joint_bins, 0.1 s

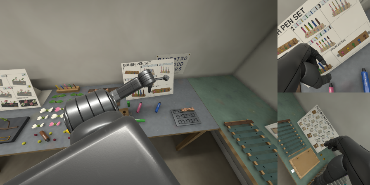R joints -7 119 22 99 109 -63 21, 443 -411 480, 0 0 -100, 100 0 0, 96, tips 15 -12 123, 21 106 124, 4 106 125, -13 107 122, -28 104 102. L joints -3 41 8 129 12 -103 68, 358 425 165, 10 -5 -99, -52 -85 -1, 15, tips 15 -26 124, 15 -68 126, 7 -43 74, -10 -40 66, -22 -39 60. Torso joints 380. Base. Head 57 48. Camera 34 65 670, 36 55 -75, 83 -55 0

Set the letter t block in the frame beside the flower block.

128 128 128 128 128 128 128 255 128 128 128 128 128 128 128 128 128 128 128 128 128 128 128 107 127 152 130 137 137 118 39 128 128 128 128 128 128 128 128 128 128 128 128 128 128 128 128 128 128 128 128 128
